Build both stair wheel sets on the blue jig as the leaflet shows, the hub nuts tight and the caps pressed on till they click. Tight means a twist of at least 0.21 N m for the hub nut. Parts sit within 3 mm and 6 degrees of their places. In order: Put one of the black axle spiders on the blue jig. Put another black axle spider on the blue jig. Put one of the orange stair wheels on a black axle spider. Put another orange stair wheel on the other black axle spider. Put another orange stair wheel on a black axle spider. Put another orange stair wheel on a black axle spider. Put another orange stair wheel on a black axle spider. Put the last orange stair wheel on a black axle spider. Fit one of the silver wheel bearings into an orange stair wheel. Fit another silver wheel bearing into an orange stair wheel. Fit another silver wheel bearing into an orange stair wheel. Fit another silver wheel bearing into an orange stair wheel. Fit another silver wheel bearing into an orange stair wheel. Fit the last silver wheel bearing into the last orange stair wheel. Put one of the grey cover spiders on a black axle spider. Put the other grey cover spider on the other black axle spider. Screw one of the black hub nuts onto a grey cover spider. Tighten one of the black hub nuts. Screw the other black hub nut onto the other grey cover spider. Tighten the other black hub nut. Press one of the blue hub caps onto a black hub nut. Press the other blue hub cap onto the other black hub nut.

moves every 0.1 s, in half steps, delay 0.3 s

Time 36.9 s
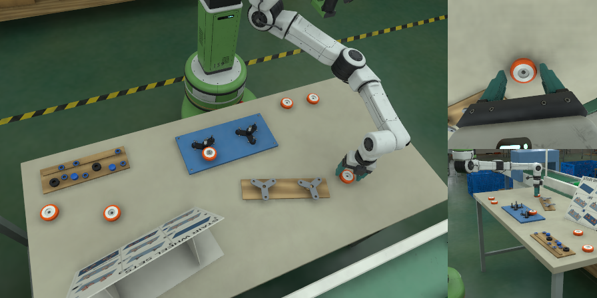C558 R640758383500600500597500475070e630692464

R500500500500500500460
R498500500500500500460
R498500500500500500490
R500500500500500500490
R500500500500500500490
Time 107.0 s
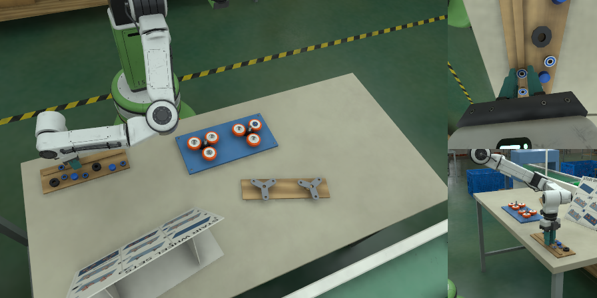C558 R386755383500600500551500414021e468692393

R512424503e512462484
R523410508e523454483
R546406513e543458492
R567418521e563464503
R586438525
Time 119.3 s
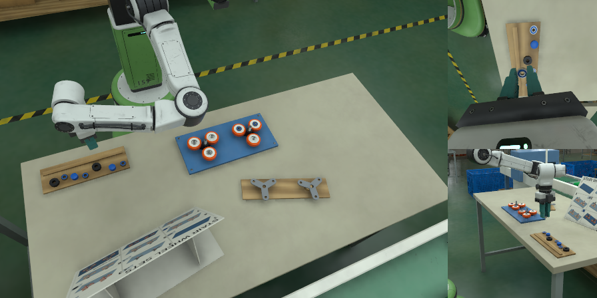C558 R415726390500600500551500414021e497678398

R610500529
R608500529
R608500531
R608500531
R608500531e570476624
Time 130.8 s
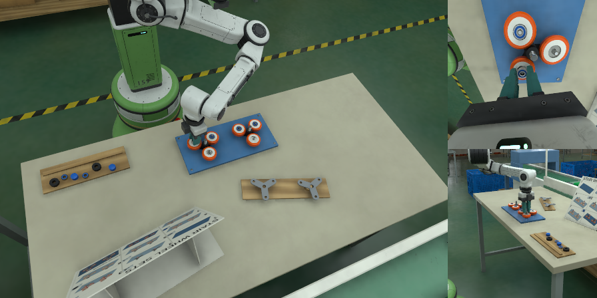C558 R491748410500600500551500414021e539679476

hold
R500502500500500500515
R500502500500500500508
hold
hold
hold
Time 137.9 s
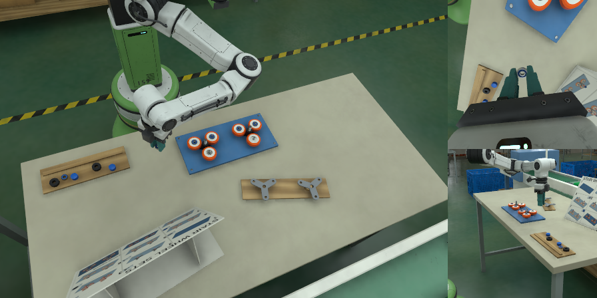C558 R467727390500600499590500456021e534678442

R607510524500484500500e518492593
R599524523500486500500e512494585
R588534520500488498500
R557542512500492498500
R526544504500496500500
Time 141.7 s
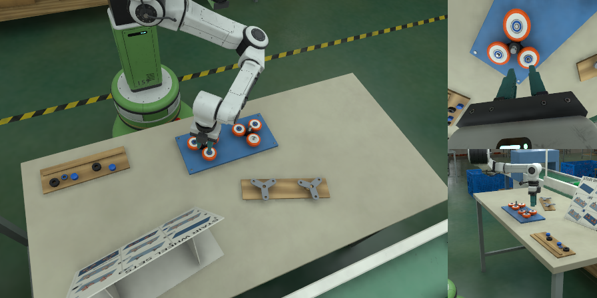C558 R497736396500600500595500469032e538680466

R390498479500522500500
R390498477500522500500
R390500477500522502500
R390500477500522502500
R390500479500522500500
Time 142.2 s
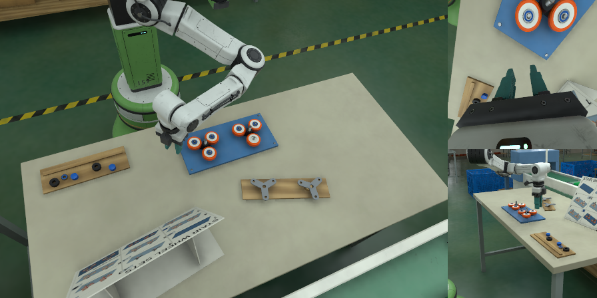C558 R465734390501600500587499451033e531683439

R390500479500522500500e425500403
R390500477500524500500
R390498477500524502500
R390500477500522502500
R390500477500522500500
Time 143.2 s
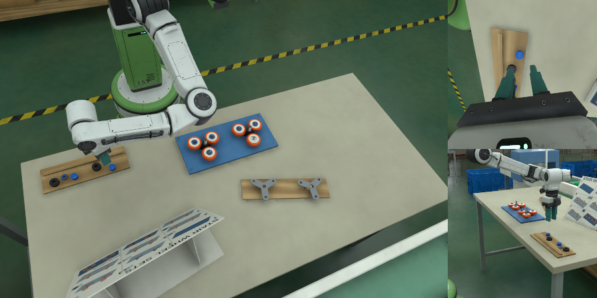C558 R407734377500600501560500420033e487683395

R404536480500518500500
R420556482500516500500
R447564489498512501500
R475558494498508501500
R493540496e493512504
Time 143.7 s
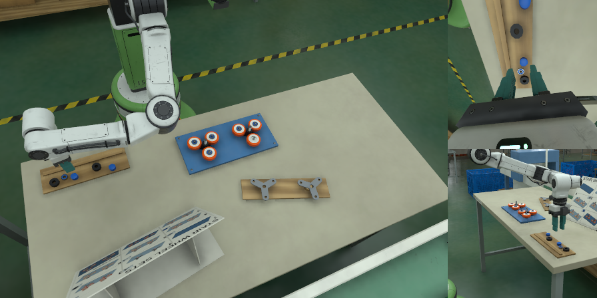C558 R383740371501600501547500412033e462684388

R500522500
R500508500
hold
hold
hold
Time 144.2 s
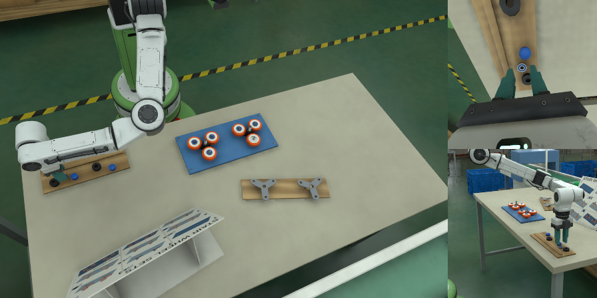C558 R378751370500600500543500410033e458687389

R502510500
R502522500
R500526500
R500524500500500500467
R500516502
R500508502
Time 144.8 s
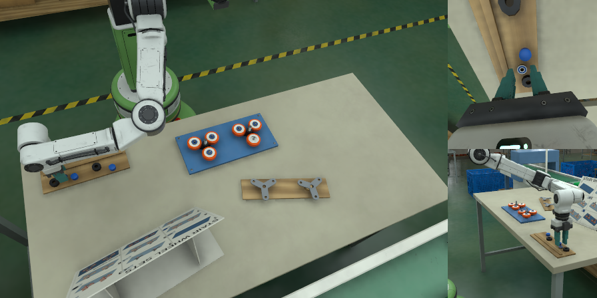C558 R378754370500600500543500410033e458689390

hold
hold
hold
hold
hold
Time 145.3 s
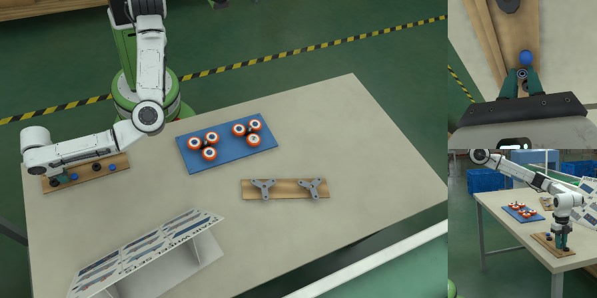C558 R378757370500600500543500410020e458690390

hold
R500476500
R502452500500498500500
R510424502500496500500e516464485
R519408505500492500500e524460485
R541402510500490500500e544458488
R562412515502488500500e561466496
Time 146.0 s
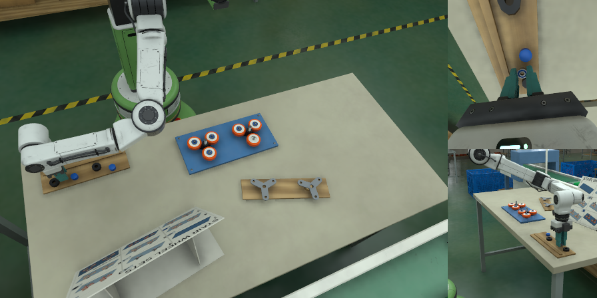C558 R378751370500600500544500410020e459686389

R583434521502488500500e581476508
R597456526502488499500e592492521
R606476528500488498500e597504532
R611490527500486498500e606490537
R613498528500486500500e611478544
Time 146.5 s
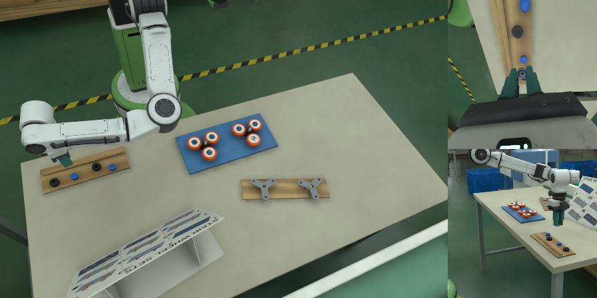C558 R393729374499600500552500415020e477679390

R612500530502486500500e608480554
R612500530502486500500
R612500530502486499500
R610500529500486498500
R610500529500484498500
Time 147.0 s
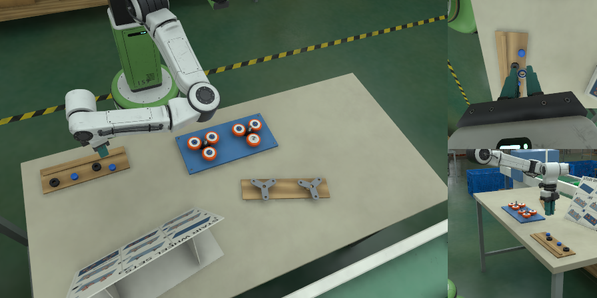C558 R422727382499600499562500422020e505676403

R611500527500484500500e585492599
R611500527502484500500e577486604
R610500529502486500500
R610500529500486498500
R610498529500484498500
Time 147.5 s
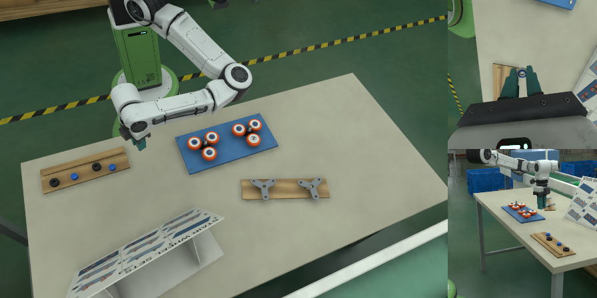C558 R451727390499600499572500431020e528675429

R613498528500484498500
R613500528500486500500e533480615
R611500527500486500500
R610500529500486500500
R610500529500486500500
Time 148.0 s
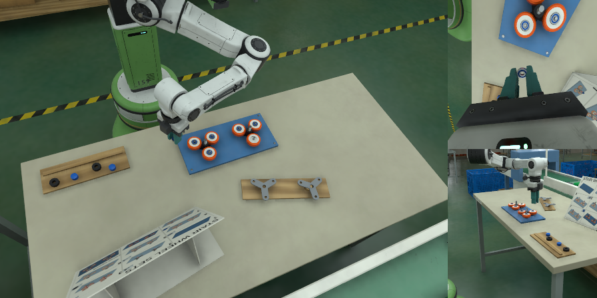C558 R484727399500600500582500443020e540672460

R610500529500486498500
R611498527500486498500e499482578
R611498527500486498500e497480569
R610500529500486500500e494484558
R610506529500488500500e493490554
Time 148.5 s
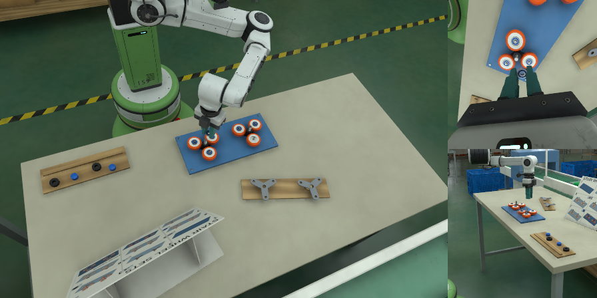C558 R510727406500600500588500452020e541669484

R611510527500490500500
R603522525500490498500e490516533
R589534524500490498500e488528522
R556544516499492498500e490526514
R527544507e493524504
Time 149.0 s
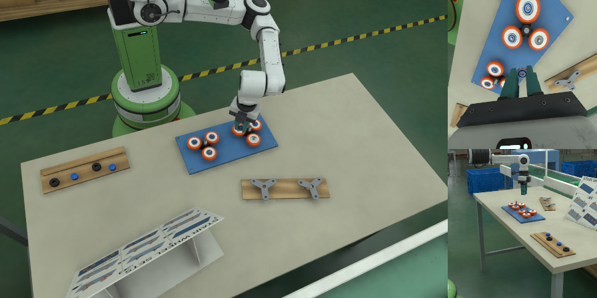C558 R539729414499600500593501462020e539668497

R506532499
R500516500
R498506500
R498504500
hold
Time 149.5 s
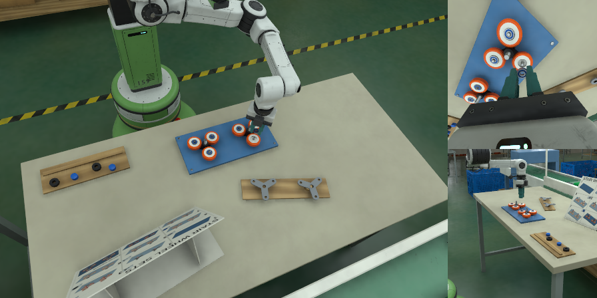C558 R549738417500600500594500467020e537673499

hold
hold
R500510500
R500524500
R500530500
R500530500
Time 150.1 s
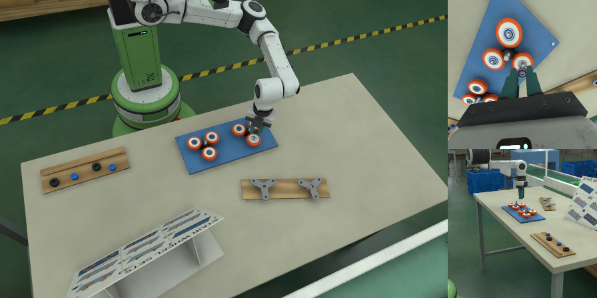C558 R549739417500600500594500467020e537674499

R500526500
R498522500
R500520500
R500522500
R500514500
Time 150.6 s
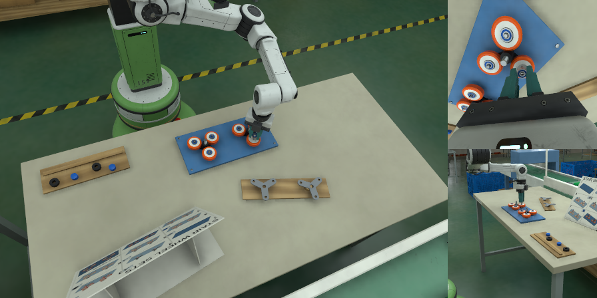C558 R549747417500600500594500467020e536678498

hold
hold
R500502502502500500515
R500502502500500500509
R500502502500500500500
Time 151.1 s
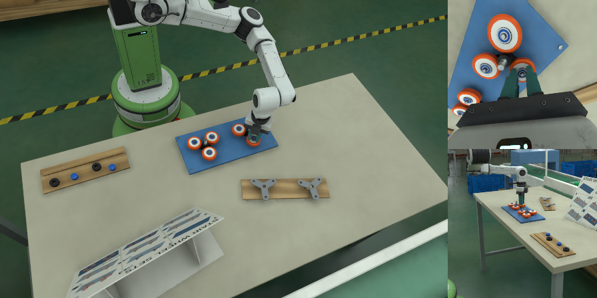C558 R549750417500600500594500467020e535680498

hold
R498502500
hold
R500492500
R500474500
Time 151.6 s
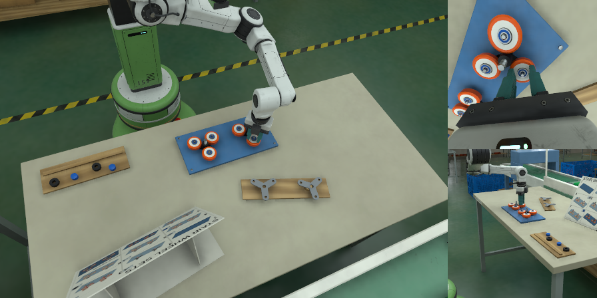C558 R549750417500600500594500466029e535680498

R500452490500498500511e512470493
R503438472500494500500
R507442446500488500500
R511460420500484500500
R514478402500482500500
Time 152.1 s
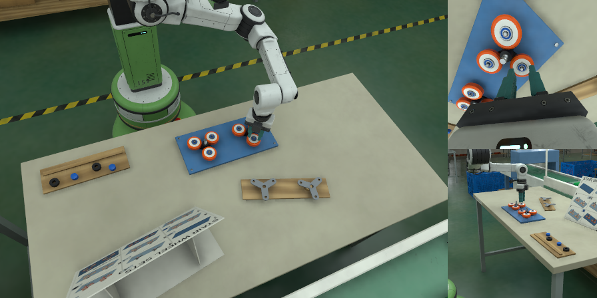C558 R549741414500600500595500468029e538675496

R513490398500480500500e509492397
R513496398500478500500e503490396
R515500397500478500500e496490398
R513506396498478500500
R513512398499480498500
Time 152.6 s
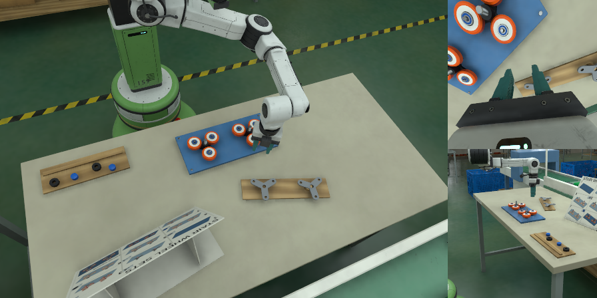C558 R553735390499600501599501485040e541672471

R513524404499480498500
R512538417500482498500
R508548442500488500500
R505548470498494500500
R504536491499496498500
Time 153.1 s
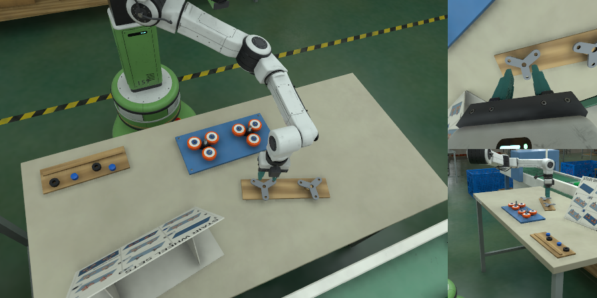C558 R557742363499600501600501504040e536673444

R502520499
hold
hold
hold
R498512501
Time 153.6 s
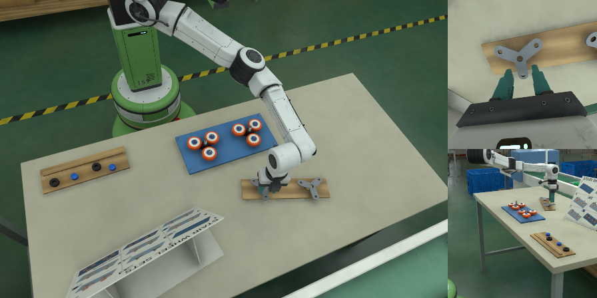C558 R558748361500600501600500507040e532676438

R498522501500502500500
R498528501
R500526502500502500460e496504499
R500518500e496502499
hold
hold
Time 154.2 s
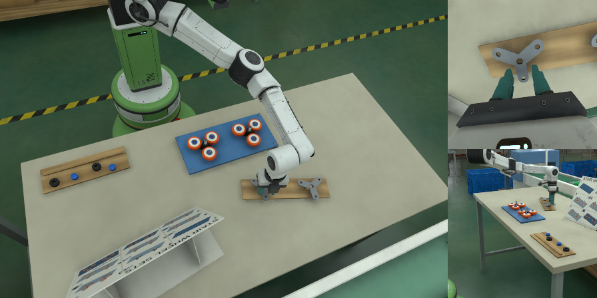C558 R557753361500600501600500506040e532678438

hold
hold
hold
R500500500
hold
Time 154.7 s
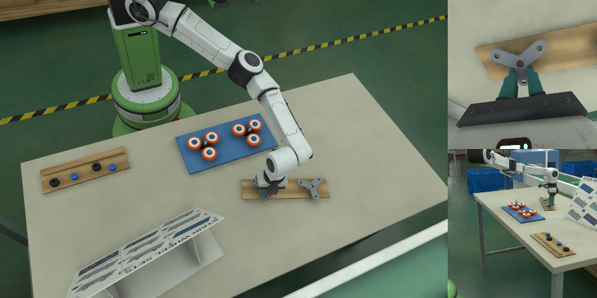C558 R557754361500600500600500505023e531678437

hold
R500478502498498500500
R497454503498496500500
R489426510500492500500
R480412516502490500500
R466406529500490500500e529460542
R449416541500488502500e529464559
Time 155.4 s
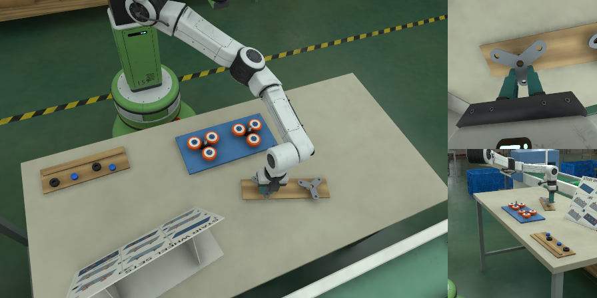C558 R556746362500600500600500508023e534675441

R433434555501486502500
R423454563501486502500
R413474567501486502500
R410488571501486502500e507512562
R410498572501486502500e505514557
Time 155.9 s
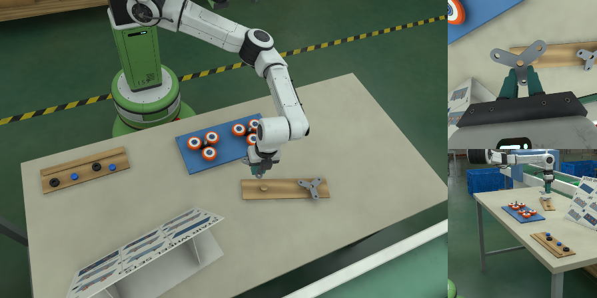C558 R540726375501600499598499521023e540669456

R410502572501486502500e502516552
R410506572501486502500
R410510571502486500500
R418524566502488500500
R428536558501490502500
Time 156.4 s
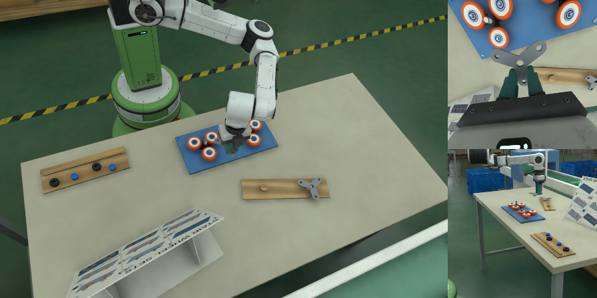C558 R519725391500600499595500532023e541673471

R452544537
R477544517e491524512
R493532504500498500500e495510503
R498516501500498500500
R500508500
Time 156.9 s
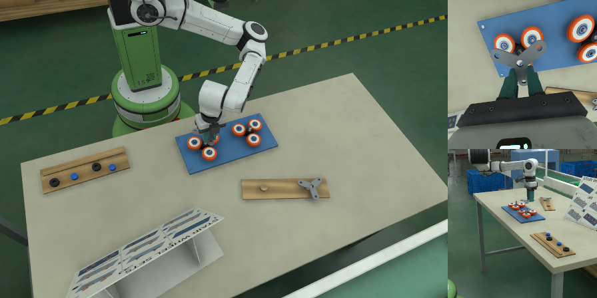C558 R504735403500600500592500538023e538681478

hold
hold
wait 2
R500508500
R500518500500498500500
R500524500
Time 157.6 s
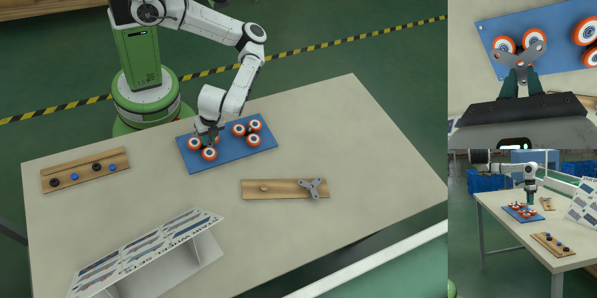C558 R504737403500600500592500539023e538682478

R498524501
R498522500
R500518500
R500522500
R500526500
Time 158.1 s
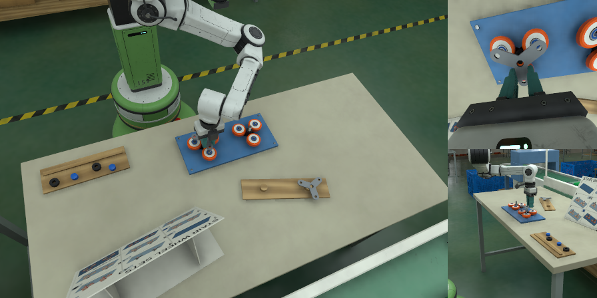C558 R504743403500600500592500540023e537685479

R500526500
R500522500
R500514502
hold
hold
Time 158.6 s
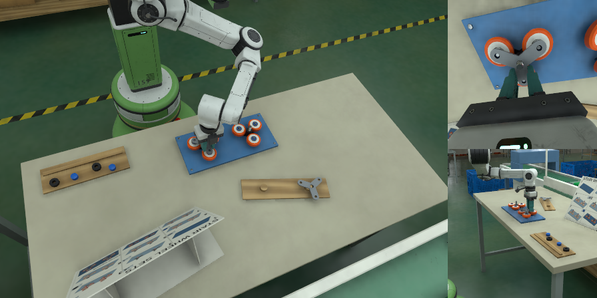C558 R504749403500600500592500540023e535688480

R500500500
hold
R500500500500500500515
R500500500500500500508
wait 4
R500492500
R500478500
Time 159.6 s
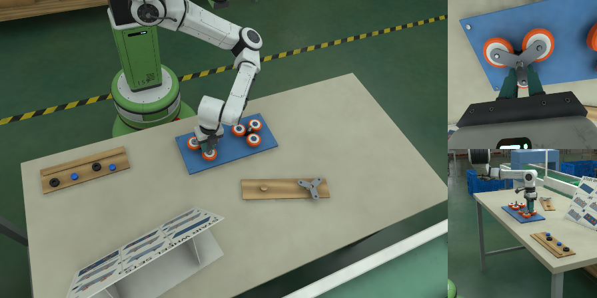C558 R504750403500600500592500540031e535689480

R500460500
R500444500
R500442500e514468493
R500450500
R498466500
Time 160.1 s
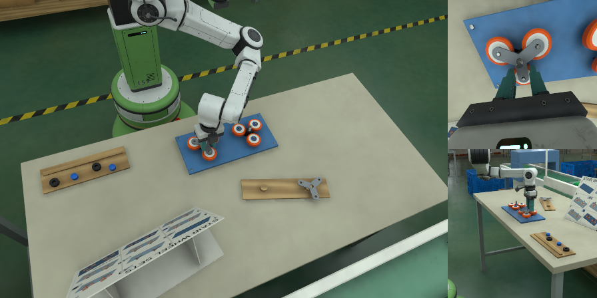C558 R504744403500600500592500540031e536686479

hold
hold
R500500502
hold
hold
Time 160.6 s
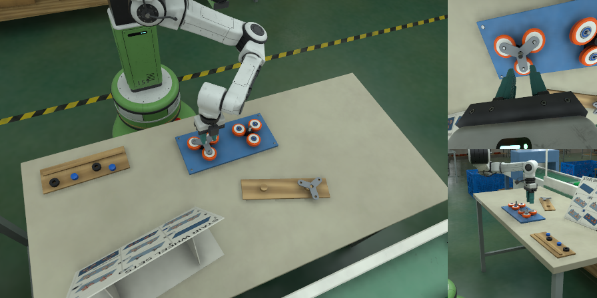C558 R504735403500600500592500540031e538681478

hold
B501503500
B503514500
B506529499
B508540499
B510546499
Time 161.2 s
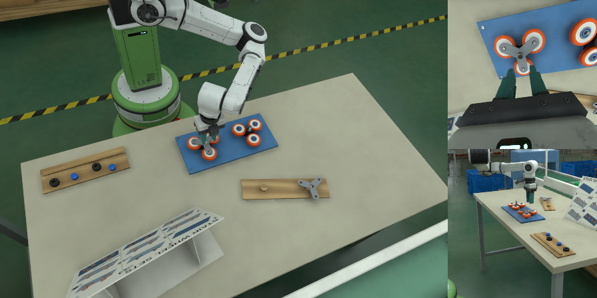C558 R505735403500600500592500540031e541681479

B510547499
B509543499
B507533500
B504520500
hold
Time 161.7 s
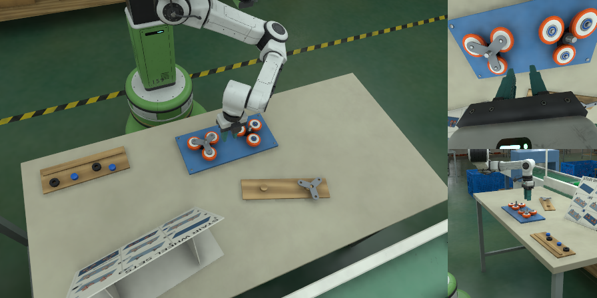C558 R528735408500600500592500540031e564681483

hold
hold
R509482496500506500509
R521466491500512500500
R545462476500520500500
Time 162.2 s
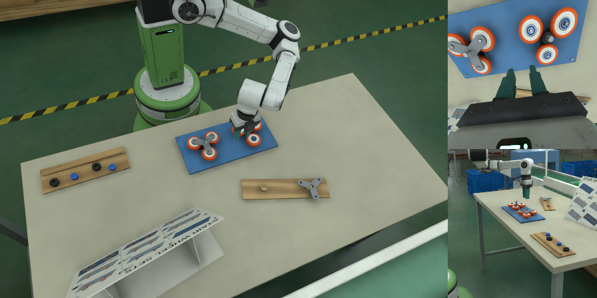C558 R534735409500600500592500540031e569681484

R568468465500528500500
R581476456500534500500
R583486457500536500500
R583494457498536500500
R580496460498536500500e506472477
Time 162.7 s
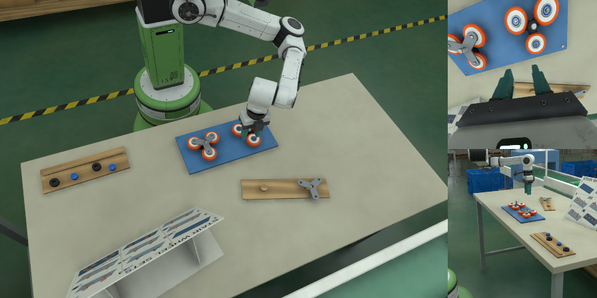C558 R546727404499600500597500523040e572674481

R578498460499536498500
R576500461500536498500
R574500461500538500500
R576500461498538500500
R576500461499536498500
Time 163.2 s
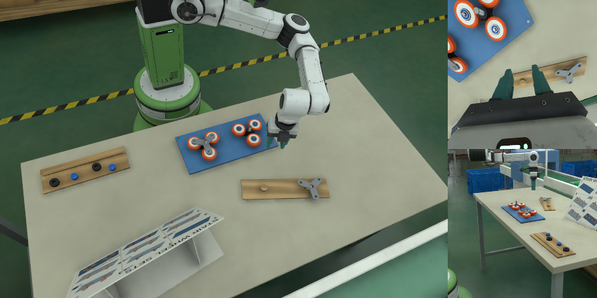C558 R567726393499600500600501490040e573668474

R576502461499536498500
R576508461499536498500
R578516461500536498500
R576532459500538498500
R571546462498538500500
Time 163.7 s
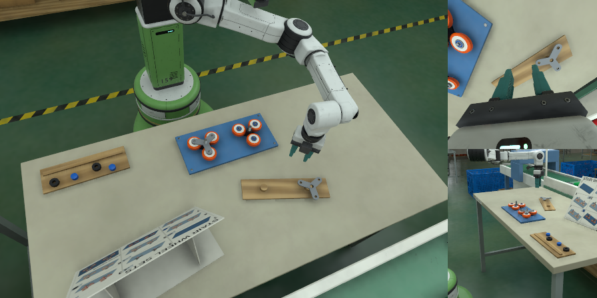C558 R587726383499600500591501458040e572665462

R557568471498534500500
R540580481499530498500
R519574488501522496500
R507554496500512498500
R500532498
